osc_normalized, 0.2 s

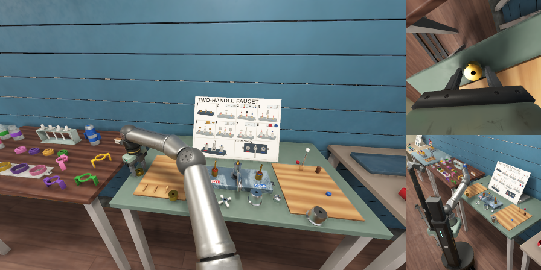R 712 -40 23, 0 0 -100, 41 -91 0, 54. Base. Camera 4 94 594, 68 -54 -49, -62 -79 0

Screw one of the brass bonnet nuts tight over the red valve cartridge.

[-0.001, -0.003, -0.021, 0.000, 0.000, 0.000, 0.02, 0.000, 0.000, 0.000]
